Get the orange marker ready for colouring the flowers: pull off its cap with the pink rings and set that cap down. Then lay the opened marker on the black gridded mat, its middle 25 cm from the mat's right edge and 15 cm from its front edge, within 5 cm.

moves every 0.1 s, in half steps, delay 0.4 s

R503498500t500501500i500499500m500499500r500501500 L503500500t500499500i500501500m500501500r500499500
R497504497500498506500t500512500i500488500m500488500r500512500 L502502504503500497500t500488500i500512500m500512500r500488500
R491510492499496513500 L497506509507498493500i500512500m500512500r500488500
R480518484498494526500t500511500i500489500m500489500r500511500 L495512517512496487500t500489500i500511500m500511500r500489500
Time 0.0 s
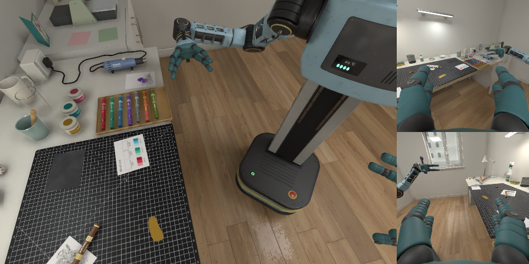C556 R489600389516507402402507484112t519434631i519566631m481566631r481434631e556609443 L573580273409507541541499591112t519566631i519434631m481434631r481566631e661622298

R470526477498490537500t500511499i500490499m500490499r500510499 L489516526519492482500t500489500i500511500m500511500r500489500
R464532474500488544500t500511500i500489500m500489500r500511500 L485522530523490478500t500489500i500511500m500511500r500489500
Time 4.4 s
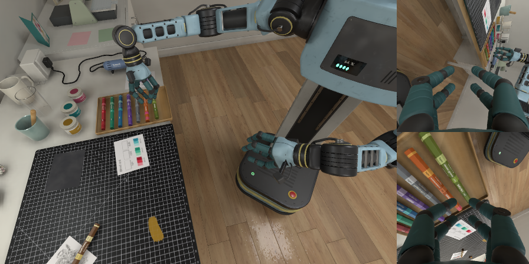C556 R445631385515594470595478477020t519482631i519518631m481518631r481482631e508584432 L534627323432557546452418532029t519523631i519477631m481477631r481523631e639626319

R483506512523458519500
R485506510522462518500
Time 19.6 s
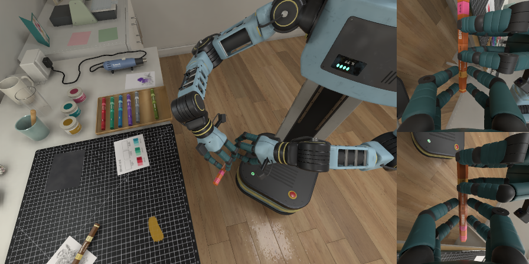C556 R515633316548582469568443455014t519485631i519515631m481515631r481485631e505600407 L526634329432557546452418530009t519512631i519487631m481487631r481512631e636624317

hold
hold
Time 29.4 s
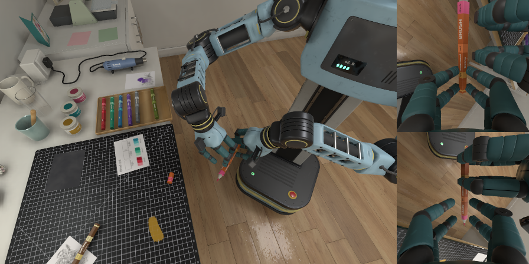C556 R512628317539589476575454452023t519479630i519518630m481519630r481481630e501594405 L526633329456585530429447546007t519511630i519488630m481488630r481511630e621613304

Rt500506498i500491497m500492497r500508497
Rt500507497i500489495m500489496r500511496
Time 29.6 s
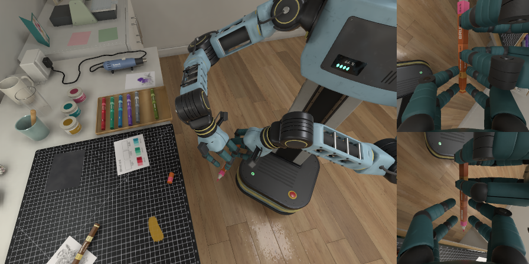C556 R514632316540588476574453452020t519480630i519517630m481517630r481483630e502596404 L526633329456585530429447546007t519511630i519488630m481488630r481511630e621613304

Rt500505498i500490496
L503498500
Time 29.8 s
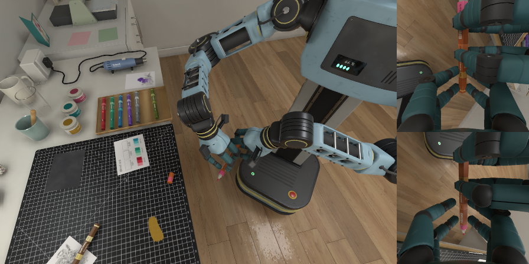C556 R515633316540588476574453452019t519481630i519516630m481516630r481485630e503596404 L526633329456585530429447546007t519511630i519488630m481488630r481511630e621613304

hold
hold
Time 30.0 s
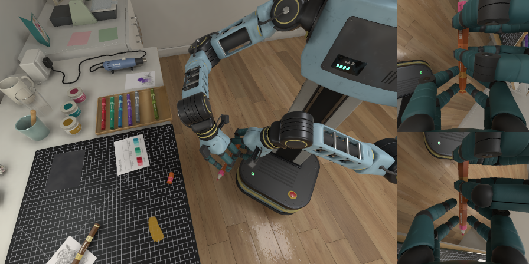C556 R515633316540588476574453452015t519484630i519514630m481514629r481486629e503597404 L525633329456585530429447546007t519512630i519488630m481488630r481511630e621613304

Lt500486494i500525486m500525486r500477488
Lt500501500i500501500m500499500r500499500
Lt500502500i500498500m500498500r500502500
Lt500503500i500496500m500496500r500503500
Lt500506500i500494500m500494500r500506500
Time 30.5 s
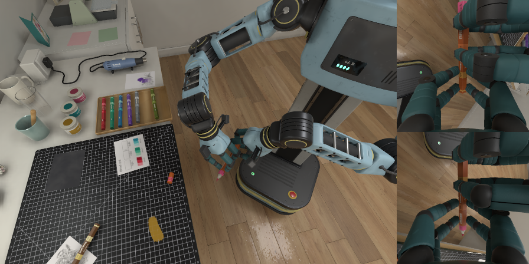C556 R515633316540588476574453452011t519486628i519513629m481513629r481487629e503597404 L525633329456585530429447546007t519512630i519488630m481488630r481511630e621613304

Lt500507500i500493500m500494500r500507500
Lt500505500i500495500
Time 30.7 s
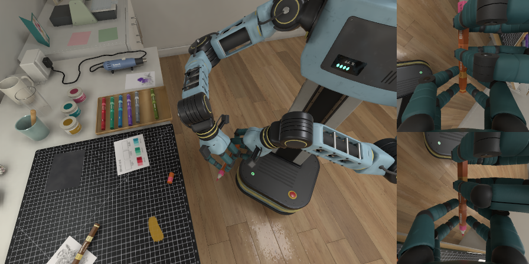C556 R515633316540588476574453452011t519486629i519513629m481513629r481487629e503597404 L525633329456585530429447546009t519513630i519488630m481487630r481513631e621613304

Lr500503500
L508488497t500507500i500492500m500492500r500508500e498494487
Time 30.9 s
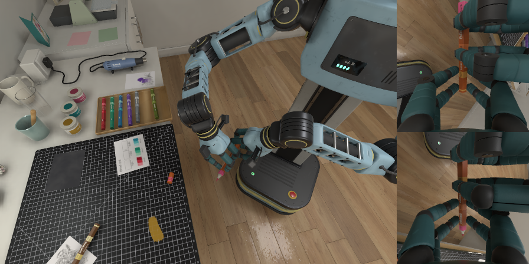C556 R515633316540588476574453452011t519486629i519513629m481513629r481487629e503597404 L525633329456585530429447546013t519515630i519485631m481485631r481515631e621613304

Ri500493497 L518470490e502488469
R493498507 L538448478e513486454
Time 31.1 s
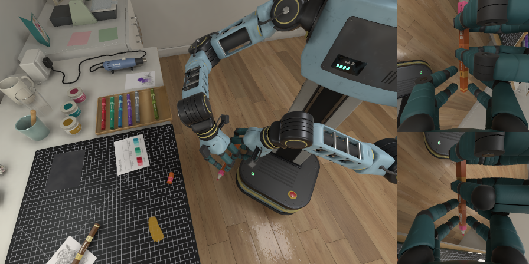C556 R515633316540588476574453452011t519486629i519512629m481513629r481487629e503597404 L525633329456585530429447546021t519519631i519482631m481481631r481518631e621613304

R474498519 L561432464e528490450
R448498523500496506500 L589434452e550502451
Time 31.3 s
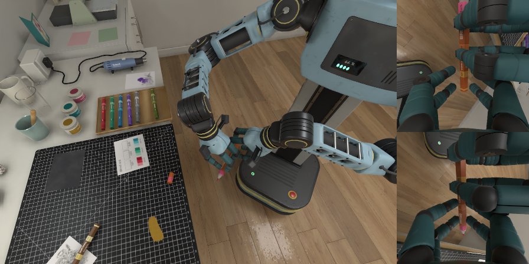C556 R515633316540588476574453452011t519485629i519512629m481513629r481487629e503597404 L525633329456585530429447546026t519521631i519479631m481479631r481521631e621613304

R421496516502490516500 L612448443e572512453
R408496501502482527500 L624464439e588518457
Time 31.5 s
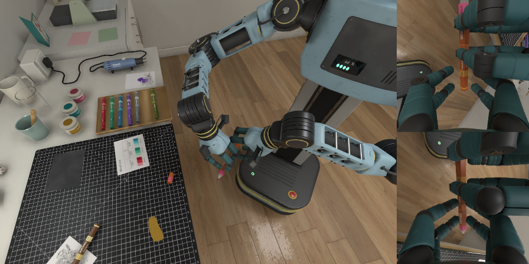C556 R515633316540588476574453452011t519485629i519512629m481513629r481487629e503597404 L526632329456585530429447546035t519526631i519475631m481475631r481526631e622612303

R405494481504478534500r500510496 L630476436e597518462
R409494469504474540500 L619482442500502497500e591514468
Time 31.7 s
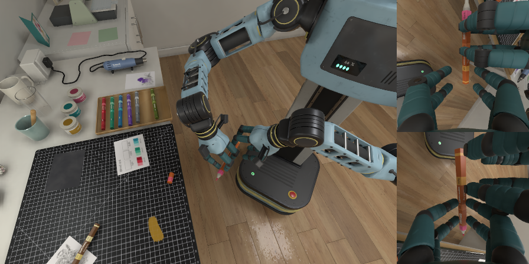C556 R513633316540588476574453452011t519485629i519512629m481513629r481487629e502596405 L530627326456584530429446546039t519528631i519472631m481473631r481528631e623612299

R413492461504472542500 L599486453e577508477
R414492457504472545500 L571490468e553504484
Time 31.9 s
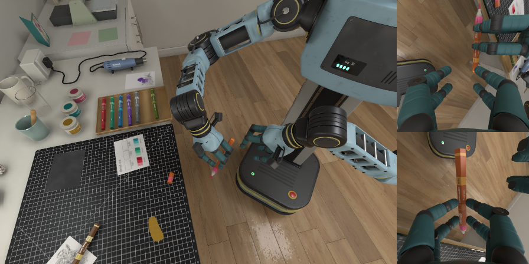C556 R508633318538589476576455453011t519485629i519512629m481513629r481487629e502595406 L537622322455584530429446546039t519528631i519472631m481472631r481528631e628612295

R414492457504472545500
R415492456504472545500 L521498492
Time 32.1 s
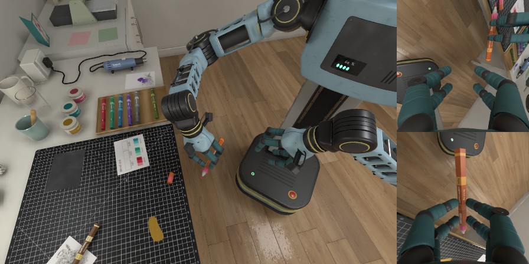C556 R500633318533592479582461457011t519485629i519512629m481513629r481487629e501594403 L547620317455584530429446545040t519528631i519472631m481472631r481528631e636614292

R415492456504470545500
R415492456504470545500
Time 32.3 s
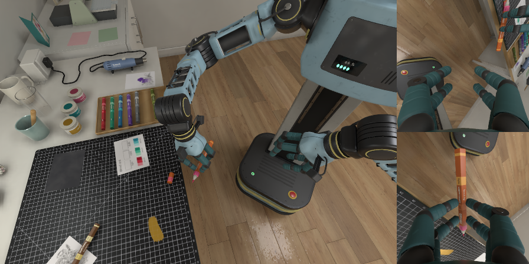C556 R493633315525595482588470463011t519485629i519512629m481513629r481487629e500593398 L555619313455584530429446546040t519528631i519472631m481472631r481528631e643615290

R415492456503470547500i500493498
R417492457503472547500
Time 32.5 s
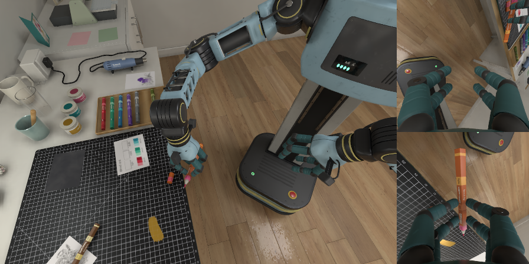C556 R486633312515598484593481470011t519485629i519512629m481513629r481487629e499592393 L559618311456584530429446546040t519528631i519472631m481472631r481528631e647615289

R415492456503472547500
R417492457503472547500
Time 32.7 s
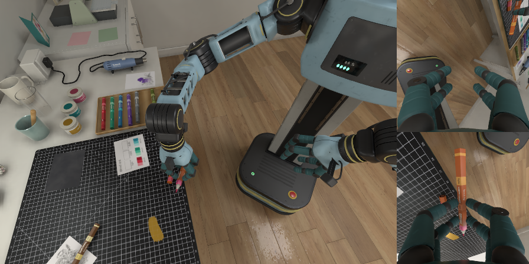C556 R479632308505599486597491477011t519485629i519512629m481513629r481487629e499591388 L560619311456585530429447546040t519528631i519472631m481472631r481528631e647615289

R414492457504472545500i500493497
R418504458503472544500
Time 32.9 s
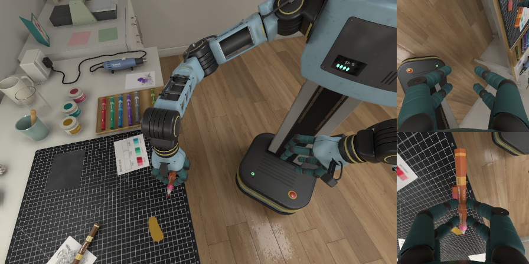C556 R472632305495599487599503485011t519485629i519512629m481513629r481487629e498589384 L560619311456585530429447546040t519528631i519472631m481472631r481528631e647615289

R424524458504472542500
R440544465501476537500
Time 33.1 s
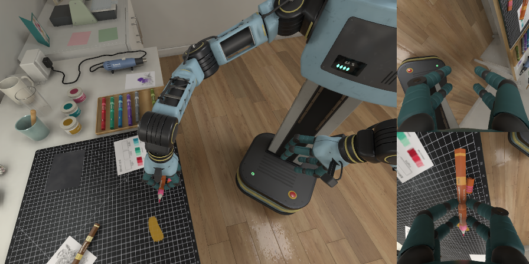C556 R466632302485598487599514492011t519485629i519512629m481513629r481487629e498588381 L560619311456585530429447546040t519528631i519472631m481472631r481528631e647615289

R458556471501482528500
R477556484501490520500
